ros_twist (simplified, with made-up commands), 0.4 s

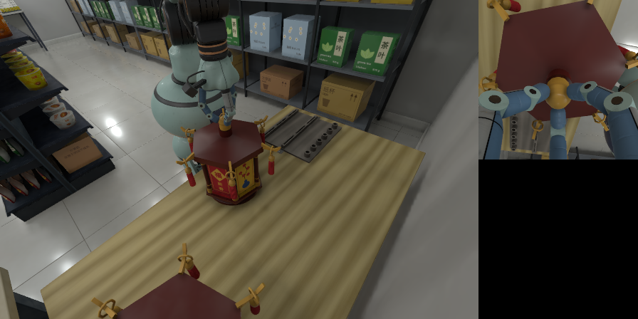R 259 -172 260, 0 0 -100, -90 44 0, 22, tips 0 -19 146, 16 10 147, -17 9 147. Base. Camera 592 -515 562, -47 55 -69, 80 59 -8

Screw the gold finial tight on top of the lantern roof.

twist: {linear: {x: 0.000, y: 0.000, z: 0.002}, angular: {x: 0.00, y: 0.00, z: 0.08}}
gripper: {position: 0.025}
thumb: {thumb_x: 0.000, thumb_y: -0.018, thumb_z: 0.005}
index: {index_x: 0.026, index_y: 0.010, index_z: 0.008}
middle: {middle_x: -0.025, middle_y: 0.015, middle_z: 0.009}
cmd_vel: {linear: {x: 0.000, y: 0.000}, angular: {z: 0.000}}
